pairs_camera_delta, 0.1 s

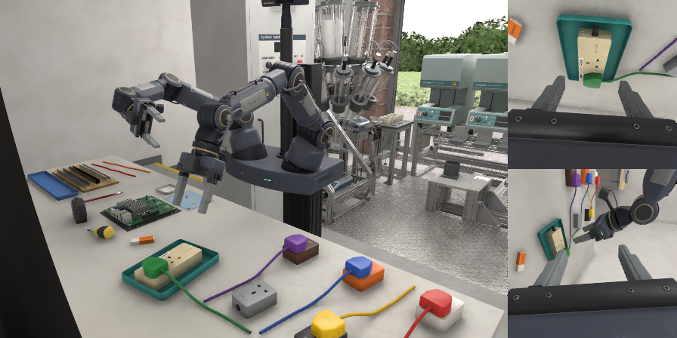R -279 -107 1066, 64 52 -57, 29 -85 -45, 72. L -154 86 884, -26 96 -10, 81 16 -56, 76. Camera 502, -3 -95 -32

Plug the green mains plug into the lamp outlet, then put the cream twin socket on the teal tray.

L: position x=+1 y=+1 z=+1
